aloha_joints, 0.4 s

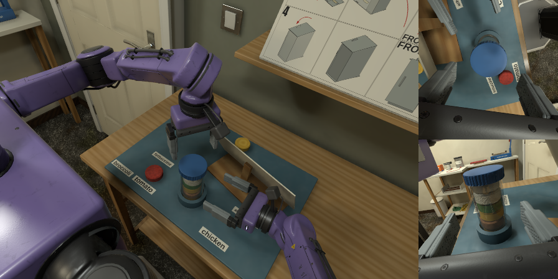R joints 97 80 52 110 21 -77 82, 383 -193 111, -11 99 -8, 99 11 0, 94. L joints 92 -3 111 89 -32 -144 -148, 375 -109 234, 0 0 -100, -89 46 0, 93. Torso joints 748. Base. Camera 75 -360 682, 56 39 -73, 63 -77 7
[1.600, -0.048, 1.937, 1.553, -0.553, -2.516, -2.588, 0.98, 1.696, 1.397, 0.915, 1.919, 0.359, -1.345, 1.429, 1.00, 0.748, 0.000, 0.000, 0.000]

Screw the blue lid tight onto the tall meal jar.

[1.631, -0.052, 1.938, 1.534, -0.524, -2.518, -2.591, 0.98, 1.707, 1.417, 0.911, 1.894, 0.367, -1.402, 1.458, 1.00, 0.748, 0.000, 0.000, 0.000]
